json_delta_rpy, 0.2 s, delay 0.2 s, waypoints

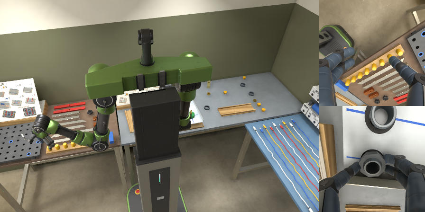R 523 -181 81, -2 0 -100, -97 -24 2, 41, tips 0 -28 144, 12 29 146, -12 30 146. L 151 635 261, 0 0 -100, 67 74 0, 64, tips 0 41 145, 12 -40 146, -12 -40 146. Base. Camera -907 151 1423, 72 -15 -68, -23 -97 -2

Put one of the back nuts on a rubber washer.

{"right": {"position": {"x": 0.2, "y": 0.7, "z": -1.3}, "rotation": {"roll": -0.1, "pitch": 0.0, "yaw": -0.1}, "grip": 0.40, "thumb": {"thumb_x": 0.0, "thumb_y": -5.0, "thumb_z": 0.3}, "index": {"index_x": 0.0, "index_y": 5.2, "index_z": 0.2}, "middle": {"middle_x": 0.0, "middle_y": 5.1, "middle_z": 0.3}}, "left": {"position": {"x": 0.1, "y": 0.5, "z": -0.3}, "thumb": {"thumb_x": 0.0, "thumb_y": 0.2, "thumb_z": 0.0}, "index": {"index_x": 0.0, "index_y": 0.2, "index_z": 0.0}, "middle": {"middle_x": 0.0, "middle_y": 0.2, "middle_z": 0.0}}, "base": {"forward": 0.0, "left": 0.5, "turn_left": 0.0}}
